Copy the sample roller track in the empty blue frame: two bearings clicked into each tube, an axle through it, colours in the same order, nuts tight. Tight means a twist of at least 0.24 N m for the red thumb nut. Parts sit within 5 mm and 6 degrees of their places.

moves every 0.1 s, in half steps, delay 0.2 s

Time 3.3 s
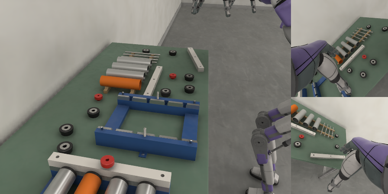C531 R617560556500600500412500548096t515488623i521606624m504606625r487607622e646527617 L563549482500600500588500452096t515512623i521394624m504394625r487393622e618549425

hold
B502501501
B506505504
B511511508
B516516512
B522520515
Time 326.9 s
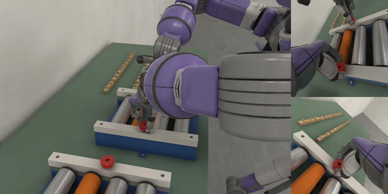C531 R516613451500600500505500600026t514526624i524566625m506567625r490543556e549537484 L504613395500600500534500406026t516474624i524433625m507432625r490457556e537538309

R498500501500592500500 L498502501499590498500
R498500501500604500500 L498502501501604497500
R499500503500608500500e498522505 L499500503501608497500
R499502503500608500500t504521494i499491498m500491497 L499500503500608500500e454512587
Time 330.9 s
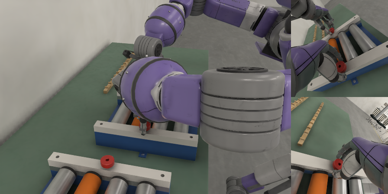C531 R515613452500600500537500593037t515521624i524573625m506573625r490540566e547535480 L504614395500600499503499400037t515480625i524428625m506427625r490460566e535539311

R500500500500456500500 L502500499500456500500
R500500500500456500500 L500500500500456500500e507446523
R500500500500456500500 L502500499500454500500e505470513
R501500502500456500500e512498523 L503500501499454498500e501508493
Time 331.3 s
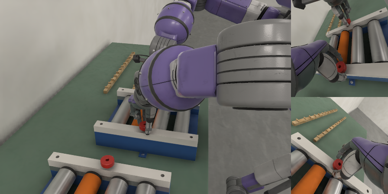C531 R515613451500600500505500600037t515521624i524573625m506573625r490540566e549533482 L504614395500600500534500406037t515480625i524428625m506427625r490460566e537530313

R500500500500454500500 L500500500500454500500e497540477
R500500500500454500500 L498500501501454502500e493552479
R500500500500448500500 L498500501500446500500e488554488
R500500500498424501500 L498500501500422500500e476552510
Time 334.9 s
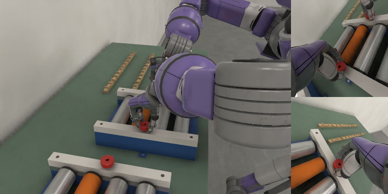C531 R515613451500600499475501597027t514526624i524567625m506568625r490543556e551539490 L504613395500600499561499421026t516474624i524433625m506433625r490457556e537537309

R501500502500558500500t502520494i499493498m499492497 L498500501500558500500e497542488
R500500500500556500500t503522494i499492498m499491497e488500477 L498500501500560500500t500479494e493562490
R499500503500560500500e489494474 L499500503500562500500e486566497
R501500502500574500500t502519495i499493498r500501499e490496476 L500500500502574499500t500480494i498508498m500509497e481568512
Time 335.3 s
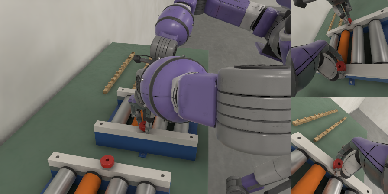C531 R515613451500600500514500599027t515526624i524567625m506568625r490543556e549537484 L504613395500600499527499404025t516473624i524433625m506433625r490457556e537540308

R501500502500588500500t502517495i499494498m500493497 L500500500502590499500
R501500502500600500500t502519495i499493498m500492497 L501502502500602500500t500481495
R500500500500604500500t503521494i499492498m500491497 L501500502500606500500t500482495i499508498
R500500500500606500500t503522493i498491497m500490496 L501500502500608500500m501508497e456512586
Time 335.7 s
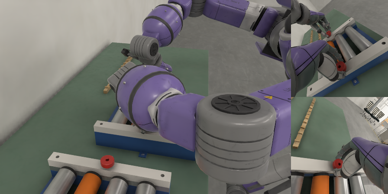C531 R515613452500600500574500567027t515526624i524567625m506568625r490544555e546539480 L504614395500600500459500409026t516473624i523433625m506433625r490457556e531555314

R500502500500604500500m499489496e509516527 L501500502500608500500
R501502502501604502500 L501500502498608501500e465494597
R502500499499604503500t502523493i499489497m499488496 L501502502498606501500e471490597
R502500499498606501500t502521493m500489496 L501500502496608502500
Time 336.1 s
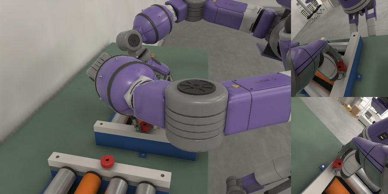C531 R515613452500600500600500503026t515527624i524568625m506568625r490544555e547543483 L504613395500600501410501457026t516474624i524433625m507433625r490457556e524556328

R500502500498602501500t502522493 L501500502496606502500e489484576
R500502500500604500500t501517495i498492498m500492497 L503500501498606501500t499483495i499507498e493472566
R500500500500602500500t501519494i498491498m500490497 L503500501499604503500e498456553
R500500500498588501500t501522494i498490498 L500500500496590502500e503458538
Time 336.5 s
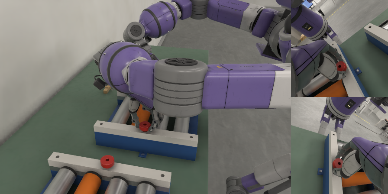C531 R515613452500600500572500431026t516527624i524567625m506568625r490544555e554544496 L504614396501600501406500535026t516474624i524433625m507433625r490457556e520554346

R499500498498568501500t501520494i499491498 L500500500496570502500t498484496i499506499m499507498
R499502498498542501500t501509498i499496499m499496499 L500500500498544501500t499493498i499503499m500503499
Rt501500500i500501500m499500500 Lt500501500i499500500m501500500
R499500498500502500500t500499500i500502500m500501500 L500500500499504503500t500501500i500499500m500499500
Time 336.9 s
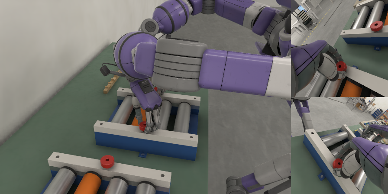C531 R516613452500600500520500402027t515526624i524567625m507568625r490544555e566541508 L504614396501600500442500582026t516474624i524432625m506433625r490457556e520547355

Rt500499500i500502500m500502500 Lt500502500i500498500m500498500
R500502500t500499500i500503500m500503500 Lt499502500i500498500m500498500
Rt500498500m500503500 Lt499504500i500497500m500496500
Ri500501500 L499500498t500503500
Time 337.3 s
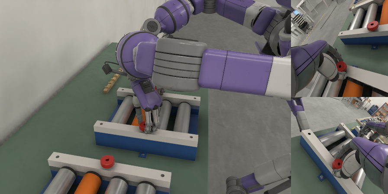C531 R515613452500600500517500401031t516523625i524569625m506569625r490544555e567541509 L504614396500600500445500584031t517476624i524430625m507431625r490457556e520547355

Lt500502500i500499500r500501503
Rt500499500r500498504 Lt499500500r500501505
R500500500500498500500i500501500r500499505 L500500500500498500500t499500500r500501505
R500500500500480500500t499499500m500501500r500499505 L500500500500480500500i500499500r500501506
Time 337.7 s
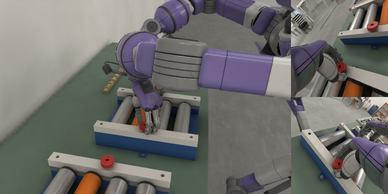C531 R515613452500600500517500402035t516522625i524571625m506572625r490543555e567541509 L504614396500600500445500584037t516479624i524428625m507427626r490458557e520547355

R500500500500456500500r500499506 L500500500500456500500r500501505e498506496
R498500501500428500500i500501500 L497502499500428500500r500501504
R498500501500408500500r500499504 L499500498500408500500e501510467
R499500498502398499500r500499502 L499500498500398500500
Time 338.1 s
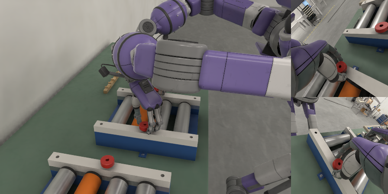C531 R515613452500600499548500412037t515521625i524572625m506573625r490541564e561543504 L504614396500600500422500562037t515479624i524427625m507427626r490459565e520549353

R499500498502394499500 L500500500500394500500e506504441
R500500500502396499500 L500500500502396499500
R500498500501394502500 L500498500502396499500e517500417
R500500500503396501500 L501500497502398499500
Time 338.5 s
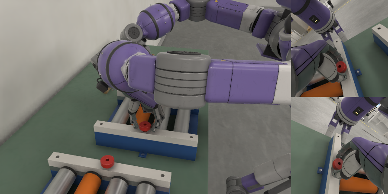C531 R515613452500600499592500462037t515521625i524573625m506573625r490540566e552545493 L504614396500600499400500498037t515479624i524427625m507427626r490460566e520550345

R500500500502394499500 L501500497500396500500e534490405
R498498501502392499500e488478466 L502500499501394502500
R498498501503396501500 L500498500503394501500
R500500500503400501500 L500498500503398501500
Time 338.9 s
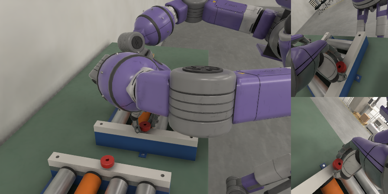C531 R515613452500600499588500548037t515521625i524573625m506573625r490540566e546542481 L504614395500600498438499421037t515479624i524427625m507427626r490460566e527547322

R500502500500406500500 L502502499501408502500e538460451
R500498500500420500500e509476507 L503500501501420502500
R500498500500438500500 L503498501503436501500
R500498500500450500500 L501498502503450501500
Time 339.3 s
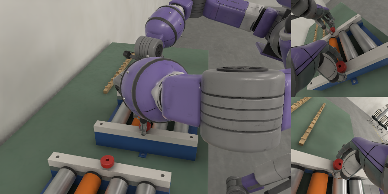C531 R515614452500600499541500591037t515521625i524573625m506573625r490540566e547539481 L504614395500600499498499400037t515479624i524427625m507427626r490460566e533542312

R500502500500454500500 L500500500500454500500
R500502500500454500500 L502500499500454500500e507456517
R500500500500452500500 L504500500500452500500e504494498
R500498500500450500500 L503500501500448500500e499530483
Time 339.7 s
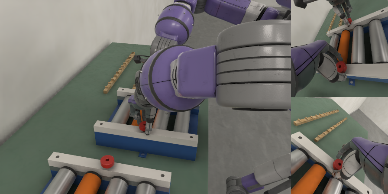C531 R515613452500600500499500600037t515521625i524573625m506573625r490540566e549535484 L504614395500600500540500408037t515479624i524427625m507427626r490460566e537529313

R500500500500450500500 L498500501500448500500e495550478
R500500500500448500500 L496500502500446500500e490554487
R500500500500430500500 L498500501500428500500e480552509
R501502502500408500500 L500500500500406500500
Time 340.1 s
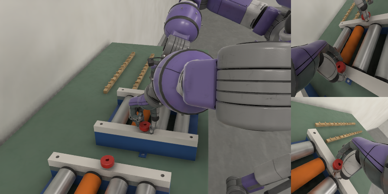C531 R515613452500600500465500594037t515521625i524573625m506573625r490540566e552533488 L504614395501600499568499427037t515479624i524427625m507427626r490460566e537535311

R502500499498396501500e562506580 L498498501501396502500
R503500501497400499500e571522585 L499498503499400503500
R500500500498414501500e568536580 L501502502498412501500
R501500502498434501500 L503502501497432499500
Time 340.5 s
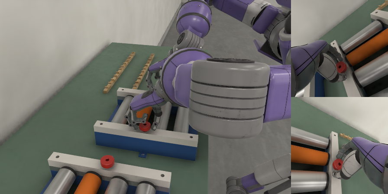C531 R515613451501600500409501541037t515521625i524573625m506573625r490540566e565533504 L504613395500600501600500497037t515479624i524427625m507427626r490460566e528542322

R500500500500462500500 L502502499497460499500
hold
R500500500498498501500 L500500500500498500500
R498500501t500503500i500499500m500498500 Lt500497500i500502500m500503500
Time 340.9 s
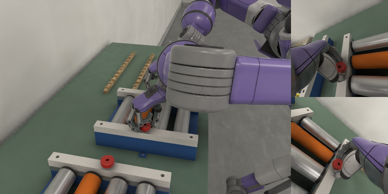C531 R515613452500600501401500511037t515521625i524573625m506573625r490540566e572537511 L504614396500600500596500529037t515479624i524427625m507427626r490460566e524542331

Rt500506500i500496500m500496500 Lt500495500i500504500m500506500
R500500500m500496500 Lt500495500i500504500
Rt500500499i500496500m500496500 Lt500495500i500504500m500505500
Rt500499499i500496500m500496500 Lt499500500i500502500m500502499
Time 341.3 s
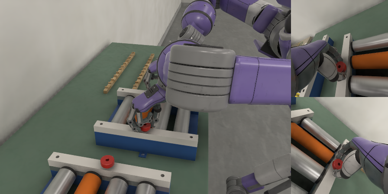C531 R515613452500600500401500511032t515523625i524570625m506570625r490540566e573537512 L504614396500600500596500529031t515476624i524430625m507431626r490460566e524542331

Rt501510498i499497500m500497499 Lt500490497i499504499m499506497r500500499
Rt502522495i499493498m500493497r500500497 Lt501480494i498508498m499510496r500500497
Rt503531490i498489496m500489495 Lt503473491i498512497m499513495
Rt503528490i498488496r500500497 Lt503473491m500514495r500500497
Rm499487495r500500497 Lt503473491i499513497m500515495r500500497
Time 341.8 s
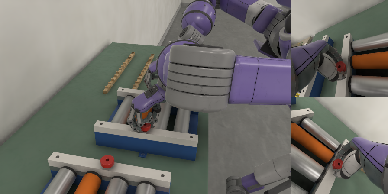C531 R516613452500600500401500511027t515525624i524567625m506567625r490540565e573537512 L504614396500600500596500529027t515474624i524432625m506432625r490460564e524542331

Rt503527491 Lm500514495
Rm500488496r500500497 Lt502475492i498512497r500500497
Rt502525492m500489496r500501497 Lt502477493i498510497m500512496
R498500501500504500500t502522494i499490498m500491497 L500500500500502500500t501484496i498507498m500508497r500499497
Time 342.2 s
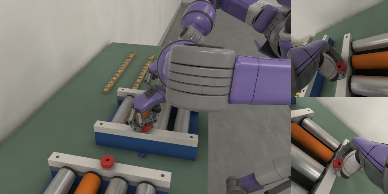C531 R516613452500600500401500511025t515527624i523567625m506567625r490540561e573537512 L504614396500600500596500529026t515474624i524433625m506433625r490460560e524542331

R498500501500522500500t502521494i499491498r500501498 L500500500500522500500t501488497i499505499m500507498
R498500501500546500500t502520494i499492498m500492497r500501498 L500500500500548500500t501489498i499505499m500506498r500499498
R498500501500574500500t501518495i499493498m500493498 L499500498500574500500t500489497r500499499e530498433
R498500501500596500500r500501499 L500502500499594498500
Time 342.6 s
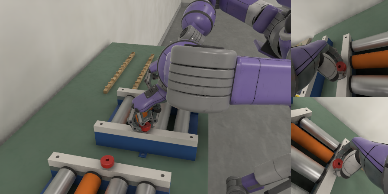C531 R516613452500600499402500522026t515526624i524567625m506567625r490541557e569537509 L504614396500600500598500517027t516474624i524432625m506433626r490459557e526542326

R496500502502604499500 L500502500501602497500t500487497r500498499e547500417
R498500501502602499500t502518495 L500502500502600499500t500484496i499507498m500508497
R498500501503588501500e454508441 L500502500502586499500t501478494i499510497m499511496e531486461
R498500501502576499500e466490445 L500502500502574499500
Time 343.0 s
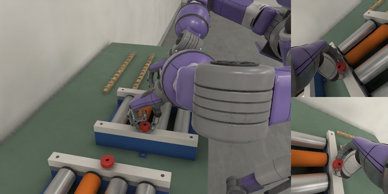C531 R515613451500600499439501579026t513526624i524566625m506567625r490543556e555539496 L504614395500600499587499450027t516474624i524432625m506433625r490457556e535542311

R499500503500566500500e478486457 L500500500502566499500
R501500502500564500500e481488460 L500500500500564500500
R499500503502562499500e484488463 L498500501500560500500t500480494i499509498e494532496
R498500501502562499500 L498500501500562500500e491562493
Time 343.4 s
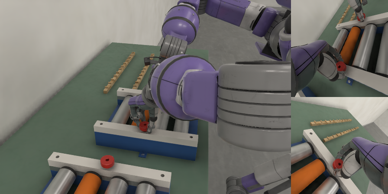C531 R515613451500600499490501600026t513526624i524566625m506567625r490543556e550537486 L504614395500600500548500412026t516474624i524433625m505433625r490456555e537538309

R500500500500562500500t504519495m500492497e492506486 L500500500500564500500t499481494i499508498m501508497e488568498
R499500503498576501500e491530493 L501502502500578500500t499482495i499508498e482570514
R501500502500592500500 L500500500500592500500t498483495i499507498m500507497
R498500501500598500500 L500500500500600500500
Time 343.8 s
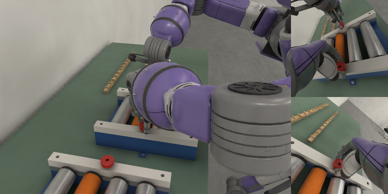C531 R515613451500600499539501592026t514526624i524567625m506567625r490543556e547540482 L504614395500600499501499400026t516474624i524433625m506433625r490456555e534552309

R498500501500602500500 L501502502500606500500
R501502502500606500500 L501500502499608498500
R501502502500608500500i498491498m500491497 L501500502499608498500t499481494i498508498m500509497e460504595
R501500502498604501500 L501500502498606501500e465490597
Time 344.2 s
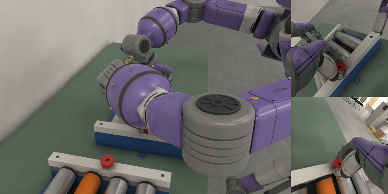C531 R515613451500600500587500550026t515527624i524567625m506568625r490543556e546544482 L504614395499600500440500420026t516474624i524433625m506433625r490456555e528557319

R501502502498602501500e527504549 L501500502498606501500e475486591
R500502500500604500500 L501500502496606502500t499479494i499509498m500510497
R500502500500604500500 L501500502496606502500i499510497e489478576
R500502500499606503500 L501500502498608501500e494460568
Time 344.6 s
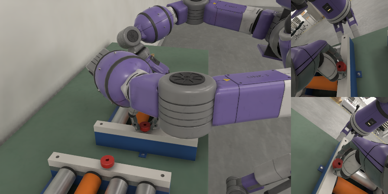C531 R515613452500600500593500463026t515527624i524568625m506568625r490543556e552547493 L504614395500600501400500497026t516474624i524432625m506433625r490456555e520556342

R502502499499602503500 L503500501498604501500e497456555
R502502499498586501500 L503500501496588502500
R500500500498564501500t500515496i499493498m500494498 L500500500496566502500t498484495i499507498m500507497e503466527
R500500500500536500500t500506499i500498500m500498500 L500500500498540501500t499494498i499503499m500503499
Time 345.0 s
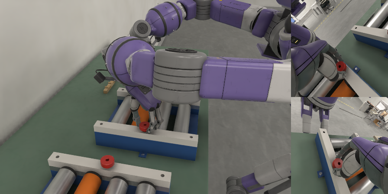C531 R515613452500600500539500408026t516526624i524567625m506567625r490543556e565546508 L504614396501600501427500568026t516474624i524433625m506434625r490456555e520549354

R500502500500512500500t501500500i500501500m500501500 Lt500501500i500499500m500499500
Rt501499500i500502500m500501500 Lt500501500i500499500
Rt501499500i500502500m500502500 Lt499501500i500498500m500498500
Rt500498500i500503500m500502500 Lt499502500i500498500m500498500
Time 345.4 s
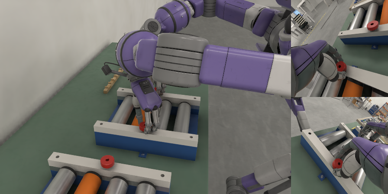C531 R515613452500600500517500401028t515525625i524568626m506568625r490543556e568545510 L504614396501600500445500584028t517475624i524432625m506433625r490456555e520545355

Rt500497500i500504500m500504500 Lt499503500i500497500m500496500
Ri500502500m500502500 Lm500497500
Rt500498500m500502500r500499504 Li500499500m500497500r500502504
Rr500499505 Lr500501505
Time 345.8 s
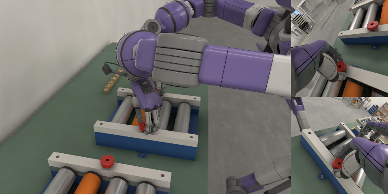C531 R515614452500600500517500401035t516522625i524572625m506572625r490543556e568545510 L504614396500600500445500584034t516478624i524428625m506429625r490456555e520545356

R500498500500496500500r500499505 L500500500500498500500r500501505
R500500500500478500500r500499505 L500500500500478500500r500501505
R500500500500454500500r500499505 L500500500500454500500i499500500r500501505e500504494
R500500500500428500500 L499500498500428500500m501500500r500502504
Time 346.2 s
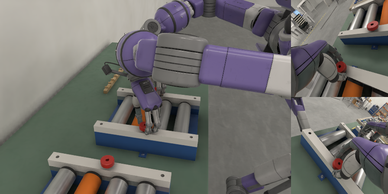C531 R515613452500600500518500402037t516521625i524572625m506573625r490541561e568545510 L504614396500600500445500583036t516479624i524428625m506427626r490458560e520545356

R500500500500406500500 L499500498500406500500
R499502498502394499500e437502427 L499502498500396500500e504508448
R499500498502392499500 L499500498500394500500
R500498500502396499500 L500498500500396500500e512502425
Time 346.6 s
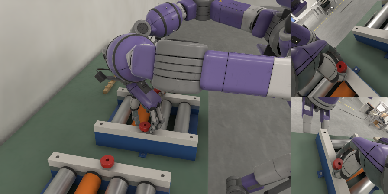C531 R516614452499600499564500423037t516521625i524572625m506573625r490540566e559548502 L504614396500600500411500546037t516479624i523428625m506427626r490460565e520548351

R500500500502396499500 L500500500502396499500
R498500501502394499500 L500500500503396501500e525494409
R499500498503394501500 L502500499503396501500
R500500500503396501500e491490480 L502498499501396502500e539480412
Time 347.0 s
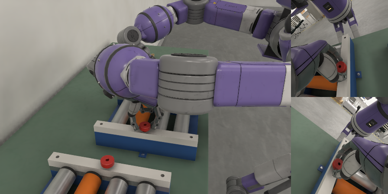C531 R515614452500600499600500503037t516521625i524572625m506573625r490540566e547547485 L504614396500600499409500458037t515479624i523428625m507427625r490460566e523548331

R501500502502396499500e497454473 L502500499500394500500e522484449
R501498502502398499500 L500498500503396501500e544464434
R500498500501400502500 L502496499503400503500
R500500500500422500500 L504498500503422501500e528446479
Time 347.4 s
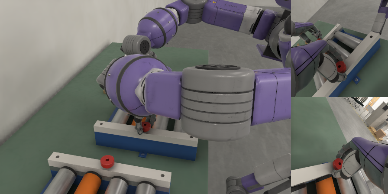C531 R515613452500600500568500573037t516521625i524572625m506573625r490540566e546539480 L504614396501600498466498406037t515479624i523428625m507427625r490460566e532542315

R500500500500448500500 L503500501503448501500
R498500501500462500500 L500500500501462502500
R499500498500464500500 L500500500500464500500
R500500500500464500500 L500500500500462500500e507440532
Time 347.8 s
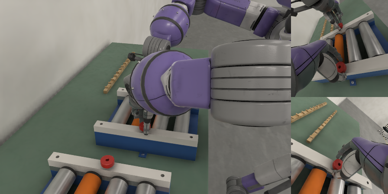C531 R515613452500600500525500597037t516521625i524572625m506573625r490540566e548536482 L504614396500600500515500401037t515479624i523428625m507427625r490460566e536534312

R501500502500464500500 L502500499500462500500e507462521
R500500500500462500500 L503500501500462500500e504490500
R499500498500460500500 L503500501500462500500e499528481
R500500500500460500500 L498500501500460500500e496550469
